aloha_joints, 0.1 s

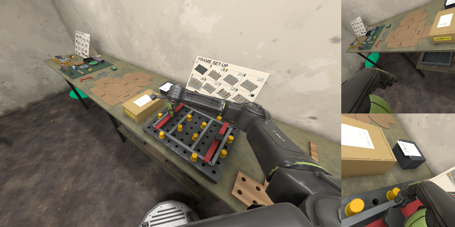R joints 72 27 -77 87 39 -80 69, 597 -107 914, 0 0 -100, 99 -16 0, 61, tips 14 9 124, 24 85 125, 6 85 125, -10 40 63, -22 39 56. L joints 74 108 -35 121 104 -86 20, 303 432 1178, 0 0 -100, -100 0 0, 96, tips 15 12 123, 21 -106 124, 4 -106 125, -13 -107 122, -28 -104 102. Torso joints 420. Base. Head -10 45. Camera 102 -12 1392, 70 -13 -71, -18 -98 0
[1.285, 1.883, -0.603, 2.106, 1.814, -1.495, 0.343, 1.00, 0.015, 0.012, 0.123, 0.021, -0.106, 0.124, 0.004, -0.106, 0.125, -0.013, -0.107, 0.122, -0.028, -0.104, 0.102, 1.259, 0.465, -1.337, 1.522, 0.687, -1.401, 1.209, 0.64, 0.014, 0.009, 0.124, 0.024, 0.085, 0.125, 0.006, 0.085, 0.125, -0.010, 0.040, 0.063, -0.022, 0.039, 0.056, 0.420, 0.000, 0.000, 0.000, -0.176, 0.784]

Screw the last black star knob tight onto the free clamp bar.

[1.287, 1.886, -0.608, 2.108, 1.814, -1.491, 0.342, 1.00, 0.015, 0.012, 0.123, 0.021, -0.106, 0.124, 0.004, -0.106, 0.125, -0.013, -0.107, 0.122, -0.028, -0.104, 0.102, 1.286, 0.468, -1.349, 1.529, 0.710, -1.408, 1.214, 0.63, 0.014, 0.009, 0.124, 0.024, 0.085, 0.125, 0.006, 0.084, 0.125, -0.010, 0.040, 0.065, -0.021, 0.039, 0.057, 0.421, 0.000, 0.000, 0.000, -0.175, 0.784]
